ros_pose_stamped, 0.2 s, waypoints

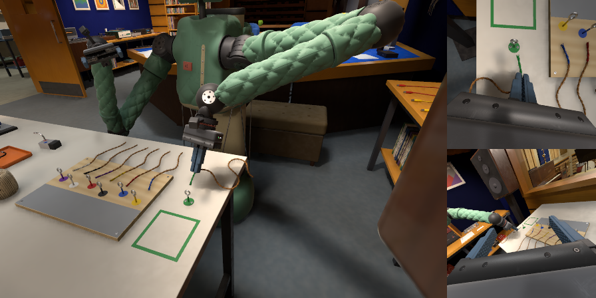R 580 -68 1120, 51 86 -8, 84 -51 -19, 110. L 668 377 855, 47 0 -88, -1 -100 0, 3. Camera 1098 745 1255, -73 -46 -51, -52 86 -3
right_pose: {position: {x: 0.5799, y: -0.0681, z: 1.1203}, orientation: {x: -0.668, y: -0.302, z: -0.556, w: 0.391}}
right_gripper: {position: 0.1100}
left_pose: {position: {x: 0.6682, y: 0.3767, z: 0.8553}, orientation: {x: 0.970, y: -0.007, z: 0.244, w: 0.001}}
left_gripper: {position: 0.0031}

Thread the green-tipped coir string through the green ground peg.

right_pose: {position: {x: 0.5795, y: -0.0684, z: 1.1205}, orientation: {x: -0.668, y: -0.302, z: -0.557, w: 0.391}}
left_pose: {position: {x: 0.6810, y: 0.3844, z: 0.8603}, orientation: {x: 0.970, y: -0.008, z: 0.245, w: 0.001}}
left_gripper: {position: 0.0002}
